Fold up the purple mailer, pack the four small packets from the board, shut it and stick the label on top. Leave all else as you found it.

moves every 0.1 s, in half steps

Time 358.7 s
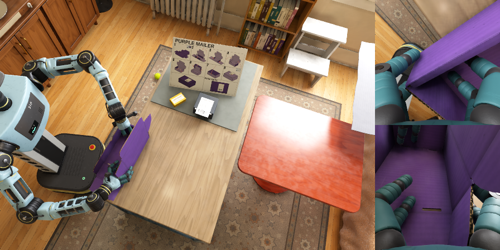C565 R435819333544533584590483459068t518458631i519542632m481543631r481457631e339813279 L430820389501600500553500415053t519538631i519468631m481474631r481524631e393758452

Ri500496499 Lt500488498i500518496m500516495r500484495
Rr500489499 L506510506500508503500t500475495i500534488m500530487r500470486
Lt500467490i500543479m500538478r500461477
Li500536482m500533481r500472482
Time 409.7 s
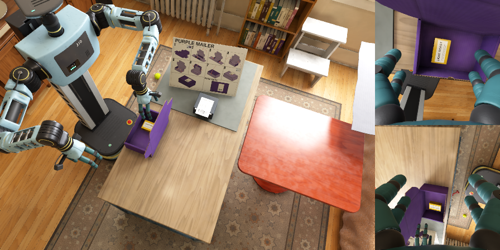C565 R413744321525597492408526529086t519449631i519551631m481551631r481449631e338731332 L467779401520597487480491402101t519559631i519442631m481442631r481558631e473719483

L551382601482456502500
L552398616480454503500
L553412627482450505500e488470657
L553422636480450506500
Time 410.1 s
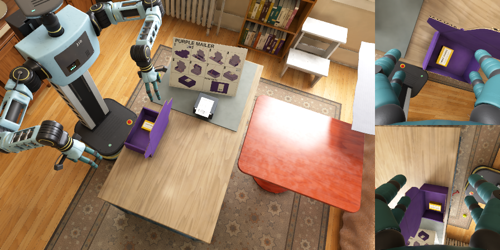C565 R413744321525597492408526529086t519449631i519551631m481551631r481449631e338731332 L475760417524595481504479402102t519559631i519441631m481441631r481559631e474714504

L549434643482448508500
L545444647480448509500
L541456652482446510500
L538466655480446512500
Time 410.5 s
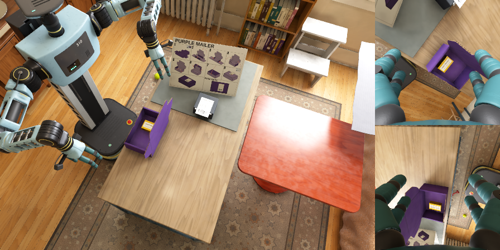C565 R413744322525597492408526529086t519449631i519551631m481551631r481449631e339731332 L483748443527593476535467412102t519559631i519441631m481441631r481559631e469715528

L534474659482444513500
L530482661482444513500
L525492662483442515500
L521502661482440516500
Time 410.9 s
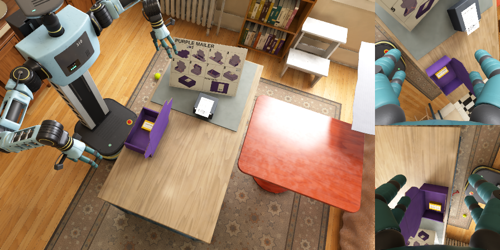C565 R413744322525597492408526529086t519449631i519551631m481551631r481449631e339731332 L487744469528592474561462431102t519559631i519441631m481441631r481559631e456723548

L518512661483440517500
L514520660482438519500e370574581
L511528660484438520500
L510536655484436520500
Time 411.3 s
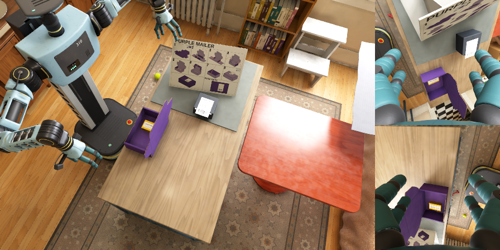C565 R413744322525597492408526529086t519449631i519551631m481551631r481449631e339731332 L489746495529592473584462460102t519559631i519441631m481441631r481559631e439732561

L510548653485436522500
L508558648485434522500
L509570644486432523500e385554520
L513582637486430523500e394548513
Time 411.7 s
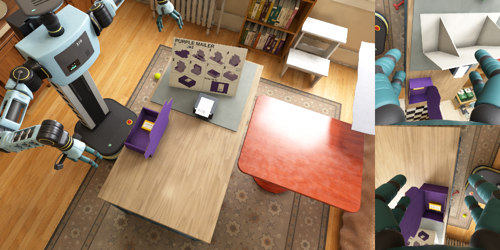C565 R413744322525597492408526529086t519449631i519551631m481551631r481449631e339731332 L490754519527593474596471495102t519559631i519441631m481441631r481559631e423739566

L519594625488430524500e411540507
L526606615488430524500e428528503
L534618601491430524500e449518501
L546628585492432526500e472512501
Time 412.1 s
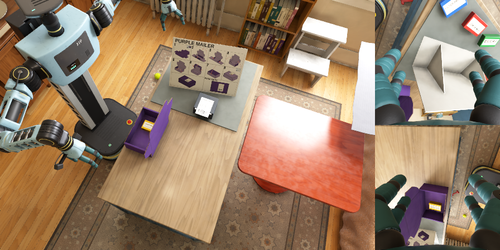C565 R413744322525597492408526529086t519449631i519551631m481551631r481449631e339731332 L493767536524594476594483529102t519559631i519441631m481441631r481559631e415743567

L560634565496436524500e497502500
L573638545499440524500e528498496
L585638520506444522500e559490490
L592628502510450521500
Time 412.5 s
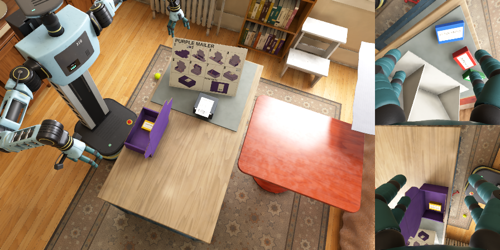C565 R413744322525597492408526529086t519449631i519551631m481551631r481449631e339731332 L503790546517597481578498563102t519559631i519441631m481441631r481559631e423742566

L572594494510466515500
hold
L518524498504492501500
R501500496500500500500
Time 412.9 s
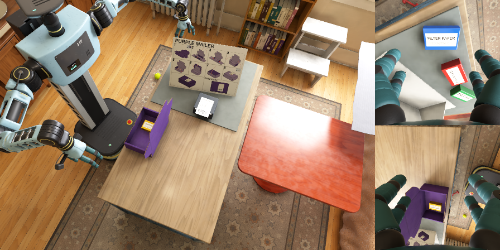C565 R414744322525597492408526529086t519449631i519551631m481551631r481449631e339731332 L512801546512598488568501573102t519559631i519441631m481441631r481559631e434738563

R501500496
hold
L504520498503500503500t500494500i500506500m500505500r500494500
L504546501504500507500
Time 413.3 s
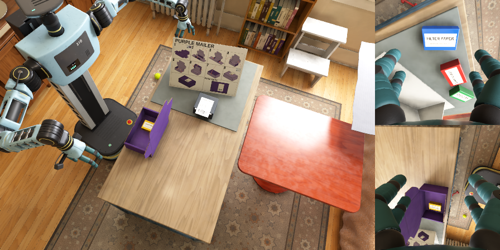C565 R413744322524597491408526529086t519449631i519551631m481551631r481449631e339731332 L512802546513599489568500574100t519558631i519442631m481442631r481558631e434738562

L506570506507500510500t500494500m500505500
L507584507509498511500t500495500i500505500m500505500r500495500
L507588507509498508500t500494500i500506500m500505500r500495500
L504586504t500494500m500505500r500494500e511486497
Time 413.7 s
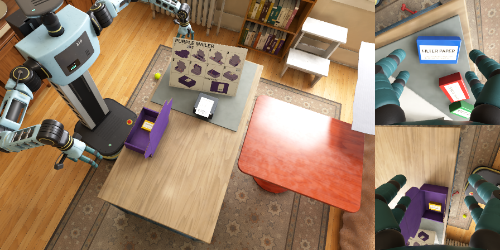C565 R413743322525597491408526529086t519449631i519551631m481551631r481449631e339731332 L512813548507599493567500574086t519551631i519449631m481448631r481552631e441735560

L501572501t500488500i500513500m500512500r500487500
Lt500494500m500512500
Lt500494500i500505500m500505500r500495500
Lt500498500
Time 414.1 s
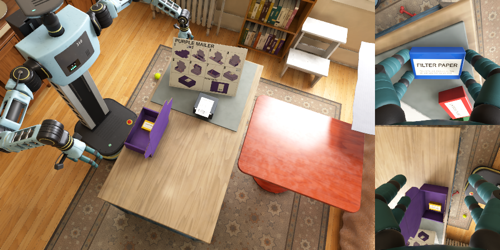C565 R413744322525597491408526529086t519449631i519551631m481551631r481449631e339731332 L512821548507600494567500574072t519544631i519456631m481456631r481544631e445734558

L504510498t500491500i500511500m500510500r500488500
Lt500484499i500522498m500521498r500477498
Lt500481498i500529496m500528496r500472496
Li500529496
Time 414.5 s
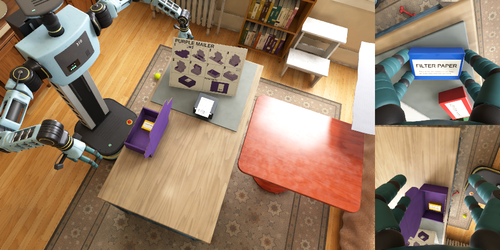C565 R413744322525597491408526529086t519449631i519551631m481551631r481449631e339731332 L512822548507600494567500574069t519542631i519456631m481456631r481542631e445734557

hold
hold
L504496501m500527497
L504478501
L503448500
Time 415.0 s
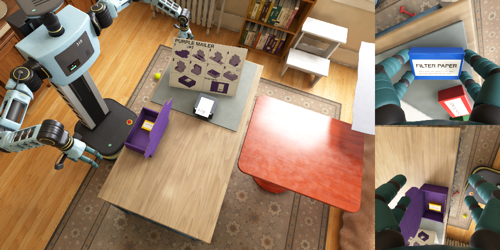C565 R413744322524597491408526529086t519449631i519551631m481551631r481449631e339731332 L512821548507600494567500574069t519541631i519456631m481456631r481542631e444734558

L501418499
L479406493496510507500
L437412487491526519500
L397424474487540526500
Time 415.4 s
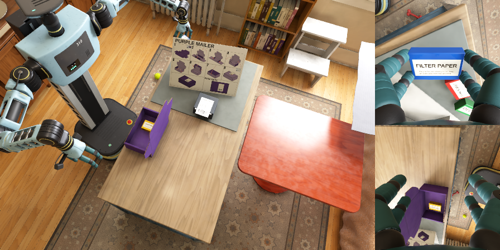C565 R413744322524597491408526529086t519449631i519551631m481551631r481449631e339731332 L507805547502600491572505569069t519541631i519456631m481456631r481542631e438734561

L370434459485546524500e386518541
L361440440486544520500e376520537
L366442420485540516500e385520528
L376444398486538512500e399516520
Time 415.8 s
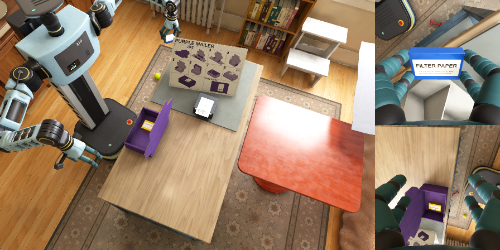C565 R413743322525597491408526529086t519449631i519551631m481551631r481449631e339731332 L485795537490598485585516550069t519541631i519456631m481456631r481542631e424736566

L389448381486536509500e418512513
L406452364489534506500e445510508
L420456352489530503500e472508504
L435462342490528502500e503506500
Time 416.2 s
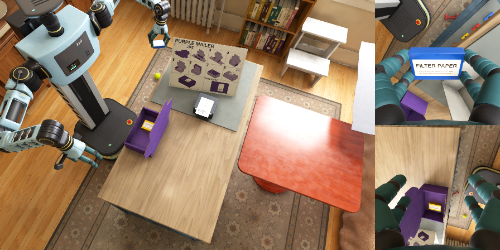C565 R413744322524597491408526529086t519449631i519551631m481551631r481449631e339731332 L470787516486597482592520533069t519541631i519456631m481456631r481542631e419737567

L446468336492526500500e534498493
L456474331493526499500e563488486
L462478328493524496500e586482471
L469482327493524496500
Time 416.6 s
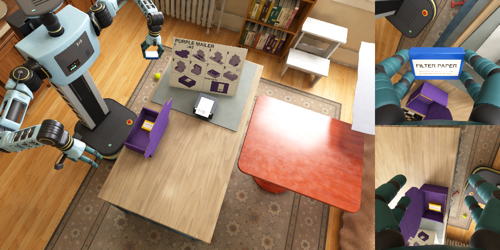C565 R413744322524597491408526529086t519449631i519551631m481551631r481449631e339731332 L463782489485597481596519519069t519541631i519456631m481456631r481542631e434734563

L473484325494522494500
L477488324494522494500
L481494322494520494500
L486498321494520494500e610456367
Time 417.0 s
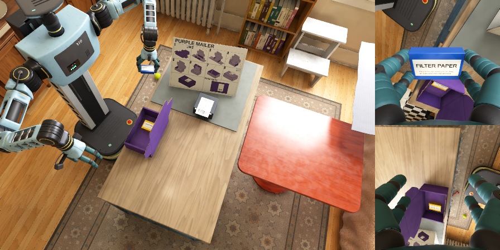C565 R413744322524597491408526529086t519449631i519551631m481551631r481449631e339731332 L459780461486597482599515507069t519541631i519456631m481456631r481542631e457727547

L488502321497520494500e595454350
L488504321498520493500e578462340
L491508321497520492500e557468333
L491514321497520492500
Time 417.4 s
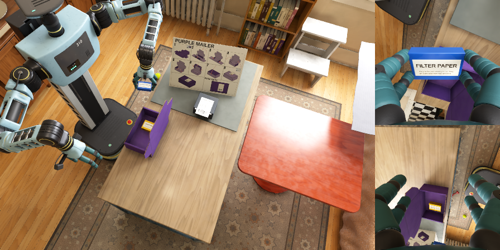C565 R413744322524597491408526529086t519449631i519551631m481551631r481449631e339731332 L458781433488598484599512496069t519541631i519456631m481456631r481542631e473721519

L494518320498522490500
L495524322500522492500
L498528322500522492500
L498536325501522490500
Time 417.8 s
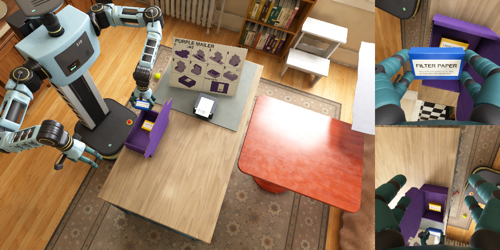C565 R413744321525597491408526529086t519449631i519551631m481551631r481449631e339731332 L457784405490599487598508484069t519541631i519456631m481456631r481542631e475722489

L498544327500524489500
L500560340502526486500
L501580354504528484500
L503578387505526486500
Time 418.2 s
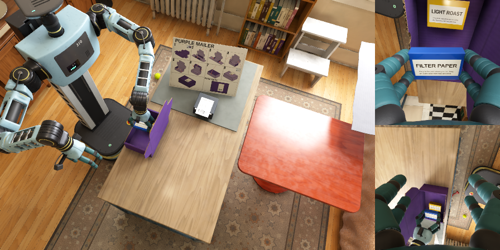C565 R413744321525597491408526529086t519449631i519551631m481551631r481449631e339731332 L457794381494599491595503470069t519541631i519456631m481456631r481542631e465728462

L502556428
hold
hold
hold
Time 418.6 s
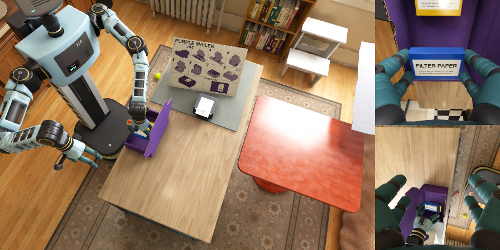C565 R413744322525597491408526529086t519449631i519551631m481551631r481449631e339731332 L457799375496600492594501465069t519541631i519456631m481456631r481542631e457733453

L506504494497500497500
hold
hold
hold
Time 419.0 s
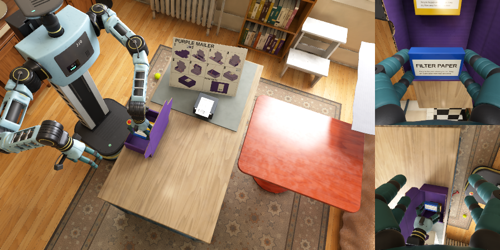C565 R413744321525597491408526529086t519449631i519551631m481551631r481449631e339731332 L457799375498600491594499465069t519541631i519456631m481456631r481542631e457732453

L506540494
L507578493
L507610493
L505616491
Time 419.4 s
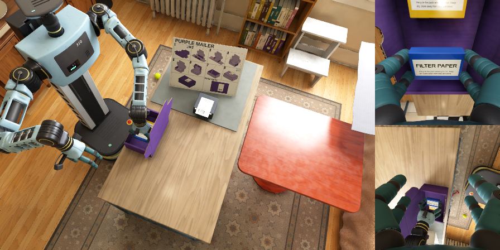C565 R413744321525597491408526529086t519449631i519551631m481551631r481449631e339731332 L457810375497600492594500465069t519541631i519456631m481456631r481542631e455737452

L507600493
L506578494
L507552493
L505534491t500487499i500522498m500521498r500480498
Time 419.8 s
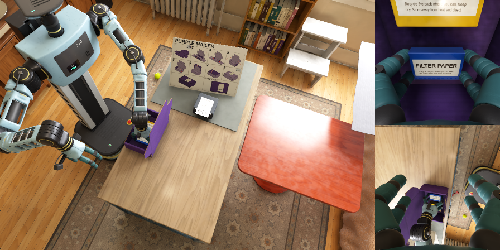C565 R413744321525597491408526529086t519449631i519551631m481551631r481449631e339731332 L457822375497600491594499465069t519541631i519456631m481456631r481542631e452745450

L505520491t500496500i500508500m500507500r500493500
Lt500501500i500499500m500499500r500501500
Lt500503500i500497500m500497500r500503500
Lt500505500i500495500m500495500r500505500
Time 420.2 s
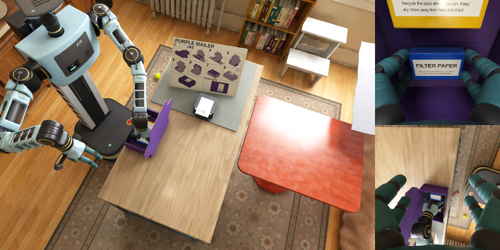C565 R413744321525597491408526529086t519449631i519551631m481551631r481449631e339731332 L457823375498600491594499465074t519544631i519454631m481454631r481544631e451746450

Lt500508500i500493500m500493500r500507500
Lt500506500i500496500m500496500r500505500
Lt500503500i500499500m500499500
hold
Lt500499500
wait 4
L506504494
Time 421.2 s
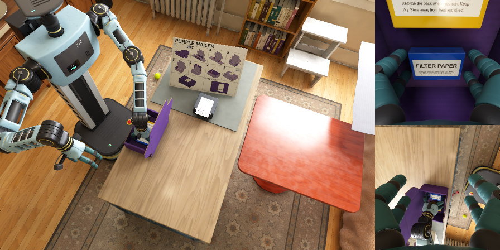C565 R413744321525597491408526529086t519449631i519551631m481551631r481449631e339731332 L457823375498600491594499465083t519549631i519450631m481450631r481549631e451746450

hold
hold
hold
hold
L504476493
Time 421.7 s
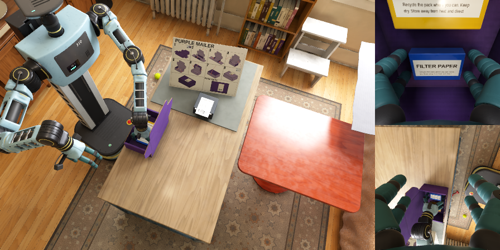C565 R413744321525597491408526529086t519449631i519551631m481551631r481449631e339731332 L457823375498600491594499465083t519549631i519450631m481450631r481549631e451746450

L506442494
L506392494501500501500
L504358501503498500500t500498500i500502500m500502500r500499500
L502364535508486486500t500493501i500509501m500509501r500491501
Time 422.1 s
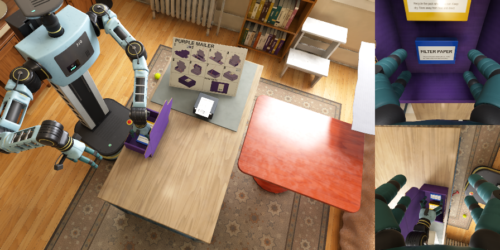C565 R413744321525597492408526529086t519449631i519551631m481551631r481449631e339731332 L457809375498600491594499465083t519549631i519450631m481450631r481549631e456738452

L500388572513474471500t500498500i500502500m500502500r500499500
L504412606515466464500t500499500i500501500m500501500r500499500e551380574
L510420626515464467500i500499500
L516422637511466474500
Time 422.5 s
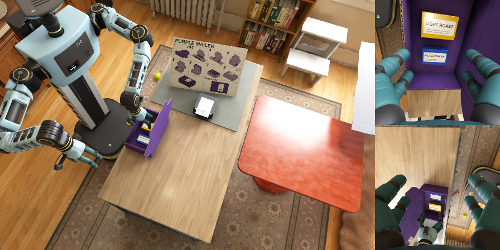C565 R413744321525597492408526529086t519449631i519551631m481551631r481449631e339731332 L457793387513599497596486477076t519546631i519454631m481454631r481546631e464721462

L522420639509468481500
L528418639508470486500
L533416639507472490500
L539416636506474494500
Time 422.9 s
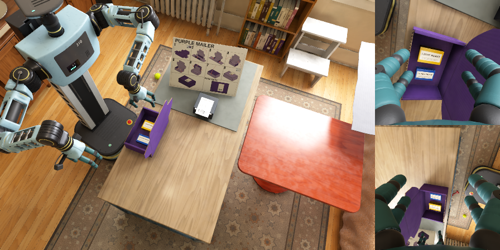C565 R413744321525597492408526529086t519449631i519551631m481551631r481449631e339731332 L461778412525597504597475495077t519546631i519454631m481453631r481547631e470709479

L544416636504474498500
L549416635503474503500
L553418633503474506500e488468652
L557418632504474507500
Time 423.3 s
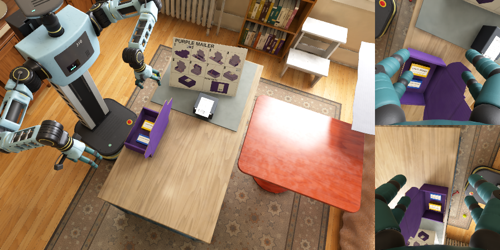C565 R413744322525597492408526529086t519449631i519551631m481551631r481449631e339731332 L468764434525597507596474509077t519546631i519454631m481453631r481547631e471704502

L563420629503474508500
L570422627503474511500
L575424627502474513500
L581426627502474516500
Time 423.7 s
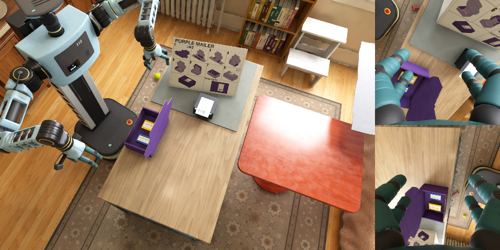C565 R413744322525597492408526529086t519449631i519551631m481551631r481449631e339731332 L476752452520597510595478520077t519546631i519454631m481453631r481547631e468705522

L585430625502472516500
L589434624500470517500
L595440623502470516500e466516567
L601448623502468516500e466502556
